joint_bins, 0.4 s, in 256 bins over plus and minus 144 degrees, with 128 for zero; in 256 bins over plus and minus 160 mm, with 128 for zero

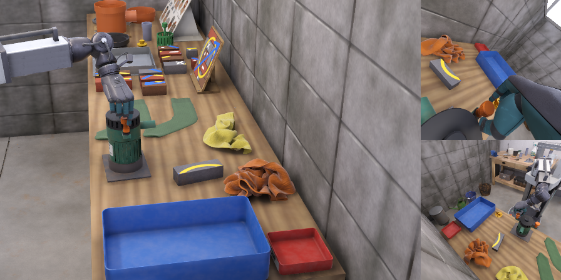R joints -30 92 157 -36 -88 85, 678 236 215, -1 1 -100, 58 -82 -1, 19, tips 15 21 122, 15 74 123, 7 36 85, -8 31 78, -18 32 70. Torso joints 699. Base. Camera 982 -1387 990, -2 89 -46, 100 3 1

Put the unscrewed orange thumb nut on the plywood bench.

129 128 189 133 108 157 52 128 128 128 128 128 128 128 129 129 128 128 128 128 128 128 128 128 128 128
